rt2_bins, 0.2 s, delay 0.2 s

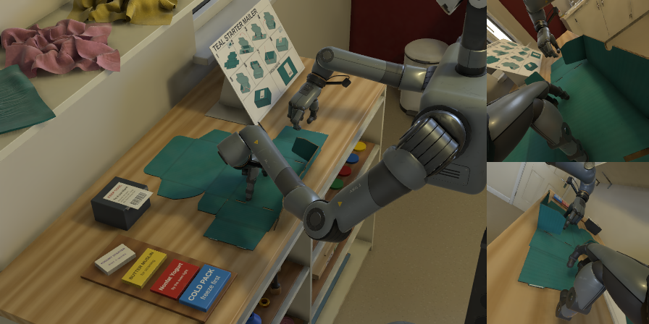R 562 -276 24, 6 14 -99, 33 93 15, 28, tips 17 16 108, 27 77 109, 6 44 75, -13 40 67. L 579 36 14, 0 -2 -100, -12 99 -2, 71, tips 17 14 121, 29 -102 124, 6 -44 75, -13 -40 67. Base. Camera -134 1408 1248, 38 -70 -60, -89 -45 -5

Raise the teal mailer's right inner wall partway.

0 128 129 121 128 128 128 180 128 128 128 128 128 128 128 128 128 128 128 128 128 128 128 128 128 128 106 128 128 128 128 128 128 128 128 128 128 128 128 128 128 128
